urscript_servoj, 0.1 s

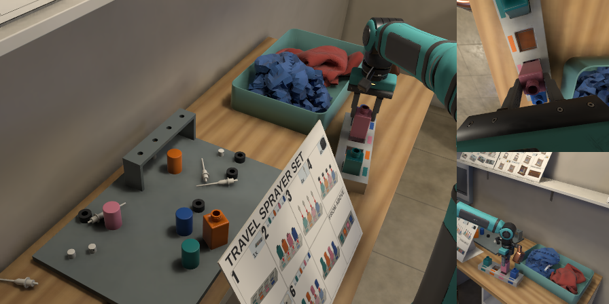R joints 48 2 104 0 74 19, 469 -453 117, 0 0 -100, 92 40 0, 42. Base. Camera 78 595 824, 48 -61 -63, -75 -65 5
servoj([0.8362, 0.0376, 1.8151, -0.0039, 1.2846, 0.3272])
rq_move(159)
set_base([0.000, 0.000, 0.0000])

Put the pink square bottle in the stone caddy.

servoj([0.8377, 0.0433, 1.8299, -0.0038, 1.2645, 0.3259])
rq_move(172)
set_base([0.000, 0.000, -0.0001])
